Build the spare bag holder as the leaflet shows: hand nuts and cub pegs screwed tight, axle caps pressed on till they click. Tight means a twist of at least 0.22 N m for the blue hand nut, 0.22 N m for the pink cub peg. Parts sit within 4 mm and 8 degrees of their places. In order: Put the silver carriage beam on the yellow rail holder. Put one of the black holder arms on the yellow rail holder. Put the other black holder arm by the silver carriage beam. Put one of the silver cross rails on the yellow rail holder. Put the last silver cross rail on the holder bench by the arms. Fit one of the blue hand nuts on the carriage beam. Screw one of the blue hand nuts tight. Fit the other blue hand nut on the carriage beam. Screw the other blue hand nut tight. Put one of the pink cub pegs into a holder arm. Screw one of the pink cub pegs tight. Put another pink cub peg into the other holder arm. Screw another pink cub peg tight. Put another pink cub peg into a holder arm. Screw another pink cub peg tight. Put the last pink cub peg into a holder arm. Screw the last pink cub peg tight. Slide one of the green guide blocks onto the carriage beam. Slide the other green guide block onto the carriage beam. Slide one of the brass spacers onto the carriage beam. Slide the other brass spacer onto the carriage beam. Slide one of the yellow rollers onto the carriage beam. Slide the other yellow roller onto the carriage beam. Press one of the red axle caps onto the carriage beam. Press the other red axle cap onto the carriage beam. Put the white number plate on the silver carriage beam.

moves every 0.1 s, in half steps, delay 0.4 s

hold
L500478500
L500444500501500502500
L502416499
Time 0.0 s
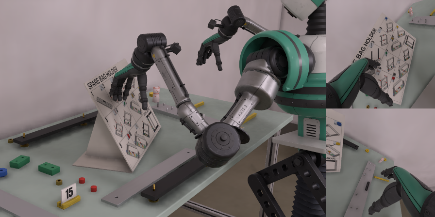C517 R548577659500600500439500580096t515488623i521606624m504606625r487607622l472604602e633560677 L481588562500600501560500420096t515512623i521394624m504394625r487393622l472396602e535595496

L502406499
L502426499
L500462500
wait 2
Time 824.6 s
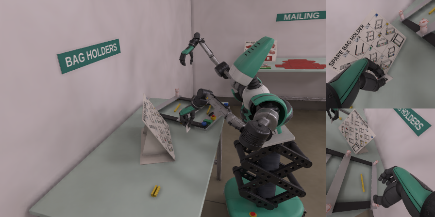C523 R540600706499600499413499451045t515517624i521576625m504576625r487577622l472579609e606614691 L525650539501600500588499453000t515461625i524446625m508446626r490458556l478458551e582622452

B493498500
B482496500
B468494500
B456492500
B445490500
B439488500
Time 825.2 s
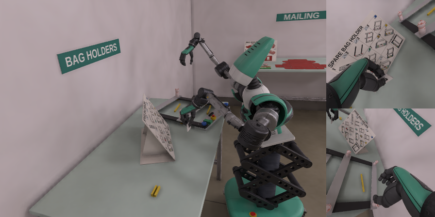C523 R541601706500600500413500450045t515517624i521576625m504576625r487577622l472579609e609614691 L526650541501600500588499453000t515461625i524446625m508446626r490458556l478458551e584622453

B435487500
B435487500
B438488500
B444490500
B452491500
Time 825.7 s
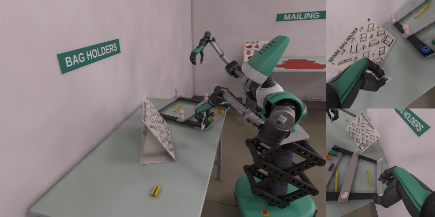C523 R564600709499600500413499451045t515517624i521576625m504576625r487577622l472579609e630614693 L550649543501600500588500453000t515461625i524446625m508446626r490458556l478458551e605622455

B464493500
B478496500
hold
hold
hold
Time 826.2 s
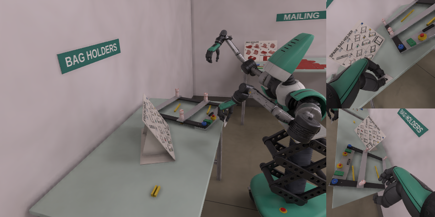C523 R597600712499600500413499451045t515517624i521576625m504576625r487577622l472579609e664614697 L583649546500600500588500453000t515461625i524446625m508446626r490458556l478458551e639622458

hold
hold
hold
hold
hold
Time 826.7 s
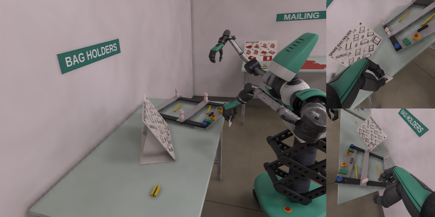C523 R599601712500600500413499451045t515517624i521576625m504576625r487577622l472579609e666614697 L585650546501600500588499453000t515461625i524446625m508446626r490458556l478458551e641622458

hold
hold
L500500522
L496504547500502500500
L491510579
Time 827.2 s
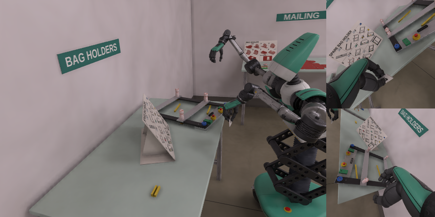C523 R600600712499600499413499451045t515517624i521576625m504576625r487577622l472579609e666614697 L586649546501600500588500453000t515461625i524446625m508446626r490458556l478458551e641622458

L489512601500504500500
L488512616t503480493m498512494r500499500l500500499e423484581
L488512618500504502500e430482589
L488512616500504502500e438484592
L490512615500504500500e444490597
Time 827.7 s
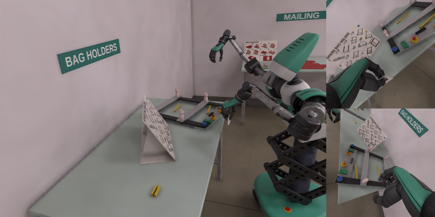C523 R600600712499600500413499451045t515517624i521576625m504576625r487577622l472579609e666614697 L585650555501600500588499452000t515461625i524446625m508446626r490458556l478458551e634621464

L488512616502504500500e453494601
L488512617502504502500e461496604
L488512616502504502500e469496607
L490512615500504502500e478498608
L488514616500504502500e486502608
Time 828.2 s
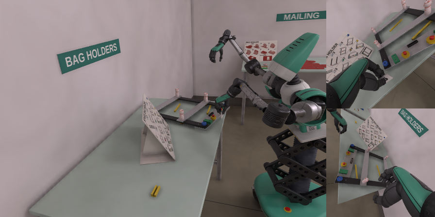C523 R600600712499600500413499451045t515517624i521576625m504576625r487577622l472579609e666614697 L582654584502600500586498449000t516461625i524446625m508447626r490457556l478458551e616618487

L488514616502504502500e494504609
L488520614502504502500e502508608
L488524610502504502500e510512608
L490534593
L492540571502502502500
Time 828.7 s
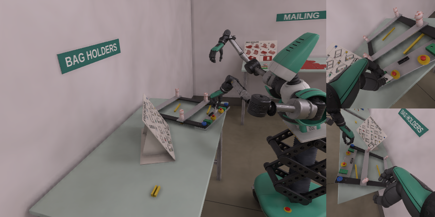C523 R600600712499600500413499451045t515517624i521576625m504576625r487577622l472579609e666614697 L580657614502600500584498446000t516461625i524446625m508447626r490457556l478458551e609617515

L496542541t501480492
L495538514
L496526500
L500516498
L500508498
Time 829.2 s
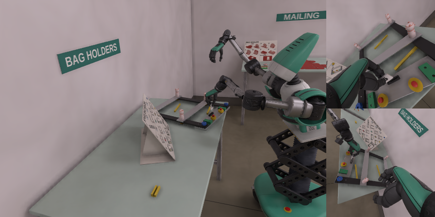C523 R600600713499600499413499451045t515517624i521576625m504576625r487577622l472579609e666614697 L578665639503600500583498444000t516461625i524446625m508447626r490457556l478458551e611621540

L500504498
hold
hold
hold
L502498500496502504500
